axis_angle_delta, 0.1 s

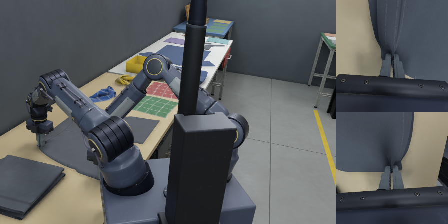R 297 211 821, -2 1 -100, -54 -84 0, 4. L 595 466 816, -1 2 -100, -53 -85 -1, 5. Base. Camera -805 302 1633, 87 -27 -42, -26 -96 8

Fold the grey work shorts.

right position: 0.7 -0.4 2.2; rotation: 0.63 0.77 0.00 3.4; gripper: 0.0
left position: 0.1 -0.2 0.9; rotation: 0.91 0.42 0.00 2.5; gripper: 0.0
base: 0.0 0.0 0.0
